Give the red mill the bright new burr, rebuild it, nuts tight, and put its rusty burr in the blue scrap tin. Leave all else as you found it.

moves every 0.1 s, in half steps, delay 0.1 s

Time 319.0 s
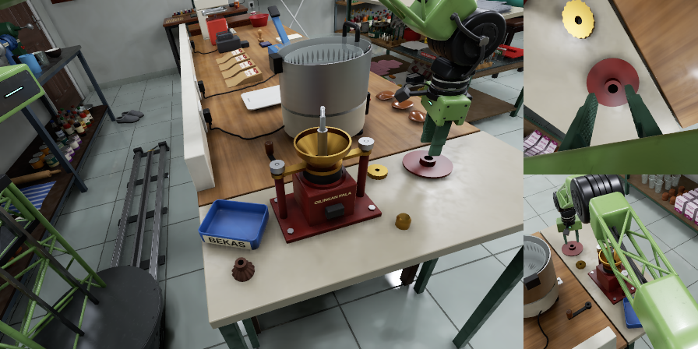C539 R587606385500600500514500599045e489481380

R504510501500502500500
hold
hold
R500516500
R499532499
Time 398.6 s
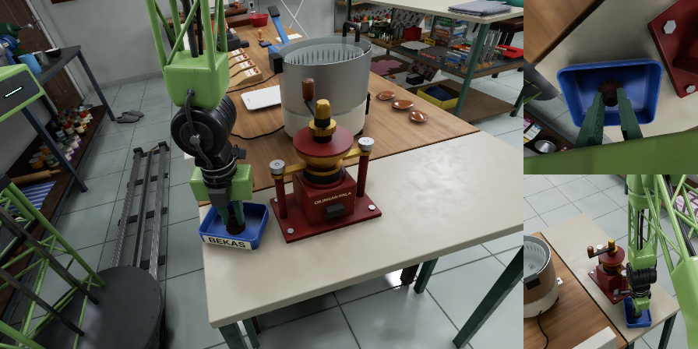C539 R471613350500600500599500489021e474434349

hold
R500500500500500500514
hold
hold
hold
hold
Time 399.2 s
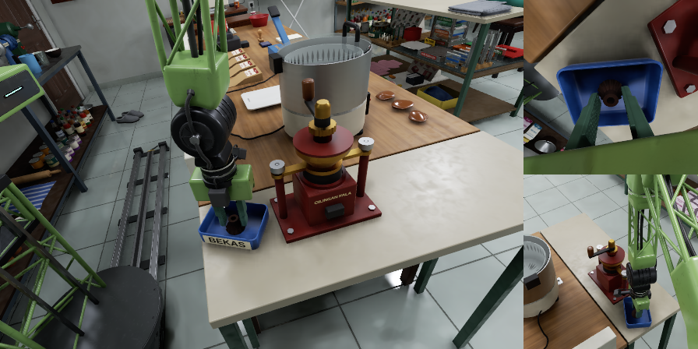C539 R471613350500600500599500489035e474434349

hold
R500476500
R499448501
R490424502
R484414502500500500525
R477406504
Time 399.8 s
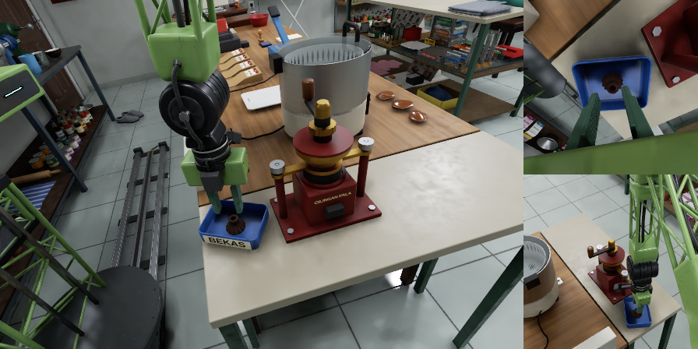C539 R469599350500600500599500489035e467420351

R472404504
R469408504
R469410504
R466410504
R466414504
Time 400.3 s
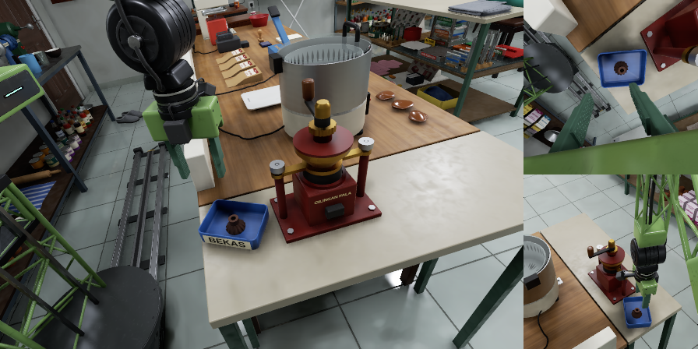C539 R461574351500600500599500489060e450396353

R469434504
R477456504
R489478503
hold
R500500500
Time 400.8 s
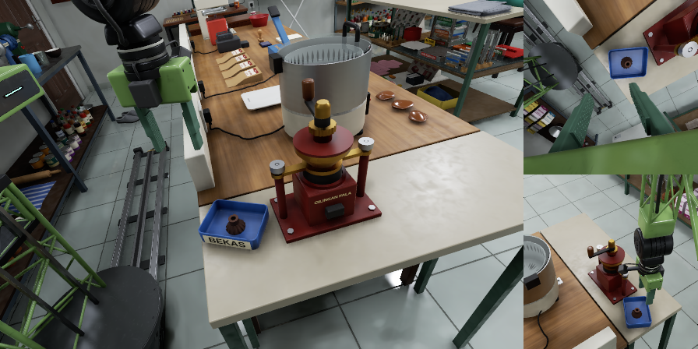C539 R456563352500600500599500489060e441385354

hold
hold
hold
hold
hold
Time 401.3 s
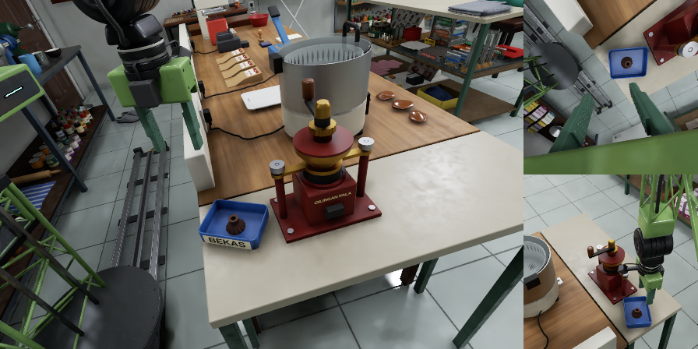C539 R456563352500600500599500489060e441385354

hold
hold
hold
hold
hold
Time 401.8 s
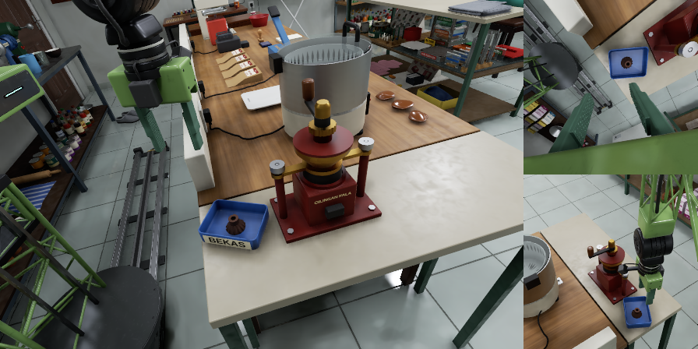C539 R456563352500600500599500489060e441385354

done
